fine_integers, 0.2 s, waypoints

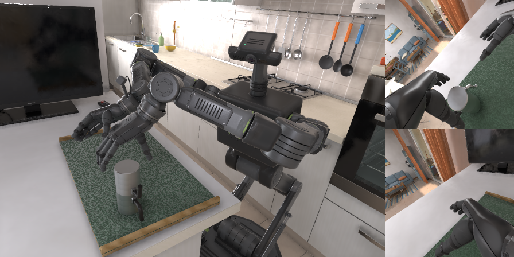R 597 -254 160, 71 35 -61, 38 -92 -8, 96, tips 15 -11 124, 21 104 125, 4 104 125, -13 105 121, -28 103 103. L 595 -52 182, -1 0 -100, -87 49 0, 96, tips 15 13 123, 22 -105 124, 4 -106 126, -13 -105 122, -28 -104 102. Base. Camera 895 447 561, -66 -60 -45, -69 72 6
59707,-25439,15998,-25797,-4609,-12451,9600,1484,-1061,12351,2124,10393,12451,421,10438,12538,-1282,10484,12117,-2808,10304,10301,59510,-5190,18160,15817,-27063,25,9600,1479,1254,12288,2161,-10515,12444,406,-10615,12568,-1271,-10465,12189,-2798,-10444,10216,0,0,0

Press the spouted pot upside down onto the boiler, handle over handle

59685,-25496,16007,-25799,-4608,-12447,9600,1490,-1060,12370,2126,10397,12449,421,10493,12478,-1278,10502,12113,-2804,10315,10299,59349,-3915,22044,15878,-26897,209,9600,1491,1236,12353,2153,-10513,12455,414,-10629,12583,-1270,-10638,12193,-2786,-10375,10239,-2,-10,-2
